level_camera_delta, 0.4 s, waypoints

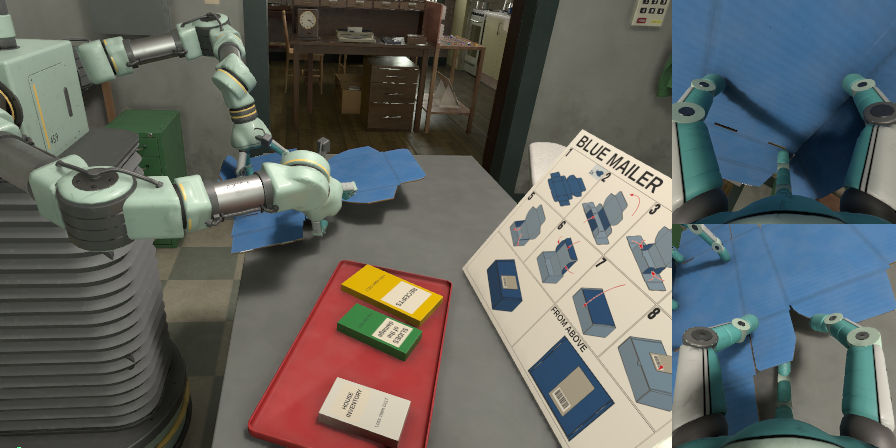R -3 414 864, 15 55 82, 80 42 -43, 66, tips 0 -41 147, 36 21 147, -35 20 147. L -159 449 1059, 23 97 1, -42 11 -90, 138, tips 0 76 146, 66 -39 146, -67 -40 146. Base. Camera 1308, 2 47 88, 100 -4 0

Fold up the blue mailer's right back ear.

R495478588498498500501t500500500i500500500m501499500 L502517501499500519485t500499500i500502500m502504502 B501500500
